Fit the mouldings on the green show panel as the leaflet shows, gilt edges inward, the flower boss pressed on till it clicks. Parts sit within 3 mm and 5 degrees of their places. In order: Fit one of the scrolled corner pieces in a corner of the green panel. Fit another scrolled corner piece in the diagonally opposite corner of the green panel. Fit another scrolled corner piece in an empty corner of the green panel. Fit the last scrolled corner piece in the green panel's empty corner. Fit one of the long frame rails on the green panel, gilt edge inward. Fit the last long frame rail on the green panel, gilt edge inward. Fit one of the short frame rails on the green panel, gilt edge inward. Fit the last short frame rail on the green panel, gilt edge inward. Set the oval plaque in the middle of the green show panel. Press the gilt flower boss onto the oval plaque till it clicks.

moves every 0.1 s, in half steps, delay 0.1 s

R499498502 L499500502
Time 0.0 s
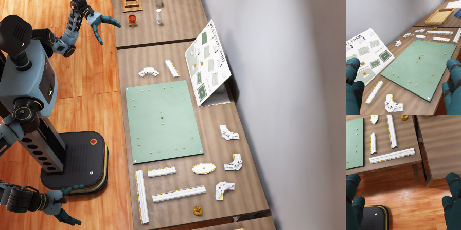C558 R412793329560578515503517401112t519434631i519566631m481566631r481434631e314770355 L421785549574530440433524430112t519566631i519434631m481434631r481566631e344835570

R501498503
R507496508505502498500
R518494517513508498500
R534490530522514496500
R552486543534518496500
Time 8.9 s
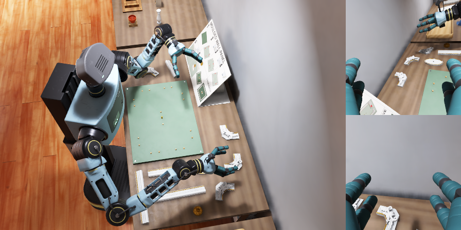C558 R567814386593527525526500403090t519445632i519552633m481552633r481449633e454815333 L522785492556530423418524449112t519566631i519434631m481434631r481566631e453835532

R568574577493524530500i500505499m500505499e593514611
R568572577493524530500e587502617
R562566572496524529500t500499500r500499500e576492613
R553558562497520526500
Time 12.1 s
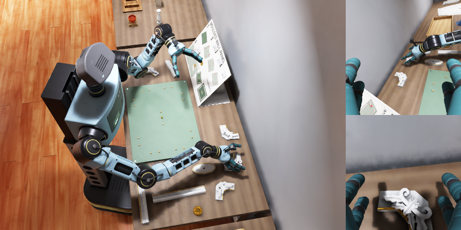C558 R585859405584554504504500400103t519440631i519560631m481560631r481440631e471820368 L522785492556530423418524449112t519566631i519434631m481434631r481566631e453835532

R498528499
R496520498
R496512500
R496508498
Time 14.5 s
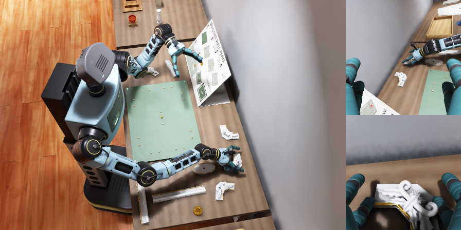C558 R585863405584554504504500400103t519440631i519560631m481550630r481451630e471821369 L522785492556530423417524449112t519566631i519434631m481434631r481566631e453835532

R496444500
R492432502e506486476
R481428506e503488472
R460436515500498500500e493500467
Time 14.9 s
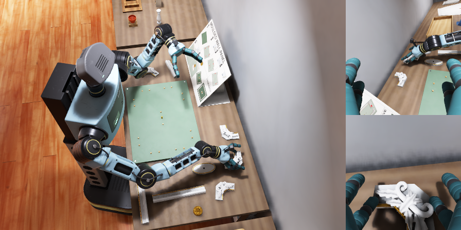C558 R585855406584554504504500400103t519440631i519560631m481546631r481455631e471820366 L522785492556530423417524449112t519566631i519434631m481434631r481566631e453835532

R438448526500496500500e481512467
R414466538500494500500e470526468
R397478545500494500500e462532469
R387486551500494500500e458534473
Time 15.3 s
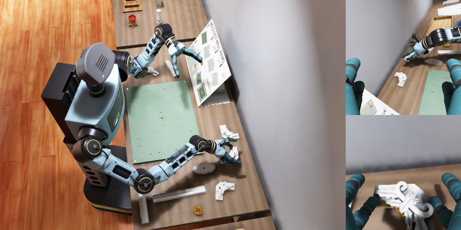C558 R575847410584554505506500400103t519440631i519560631m481546631r481455631e467823360 L522785492556530423417524449112t519566631i519434631m481434631r481566631e453835532

R381488552500492500500e458534477
R380490554500492500500e458532485
R379492553500492500500e460530490
R380492554500492500500e463528494
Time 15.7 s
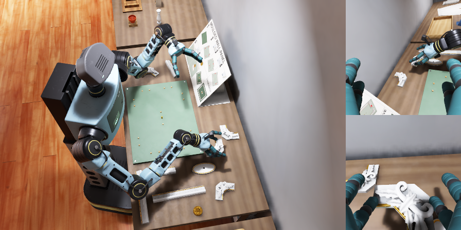C558 R556845419584554509510500401103t519440631i519560631m481546631r481455631e460828356 L522785492556530423417524449112t519566631i519434631m481434631r481566631e453835532

R380492554e464526499
R389498550502494501500e467524503
R402504543502494501500
R427514531
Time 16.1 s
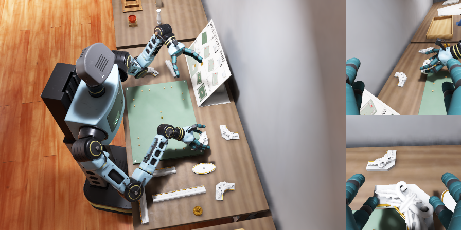C558 R537844428583554512514500401103t519440631i519560631m481546631r481455631e454832356 L522785492556530423417524449112t519566631i519434631m481434631r481566631e453835532

R449522523500496500500
R471528512
R486528506
R493526501
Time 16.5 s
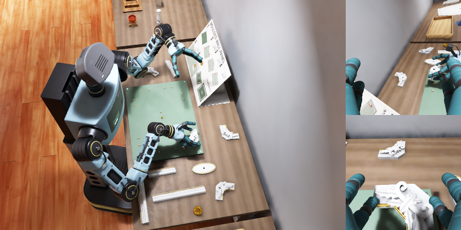C558 R529847431583554514516500401103t519440631i519560631m481546631r481455631e451835357 L522785492556530423417524449112t519566631i519434631m481434631r481566631e453835532

R496520498
hold
hold
hold
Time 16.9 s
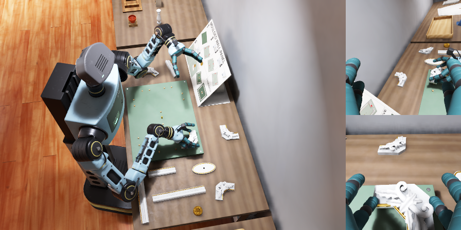C558 R529850431583554514516500401103t519440631i519560631m481546631r481455631e450835357 L522785492556530423417524449112t519566631i519434631m481434631r481566631e453835532

hold
R502508496506500510500
R504518493510498519500e508494493
R505522491511498522500e509492491
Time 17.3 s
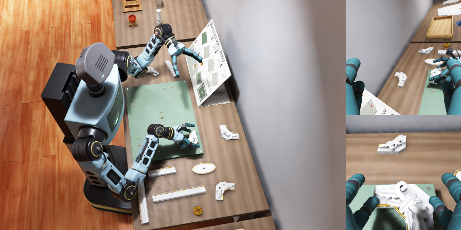C558 R529852431581557515516503401103t519440631i519560631m481546631r481455631e450835356 L522785492556530423417524449112t519566631i519434631m481434631r481566631e453835532

R505520491508498518500
R503512495505500512500
R499506497
hold
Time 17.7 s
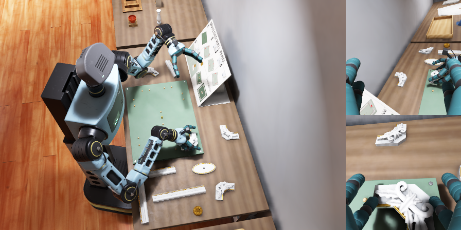C558 R530855430576563518516508402103t519440631i519560631m481546631r481455631e451834355 L522785492556530423417524449112t519566631i519434631m481434631r481566631e453835532

hold
R498502499
R499506497500498500500
R497510496
R497514496
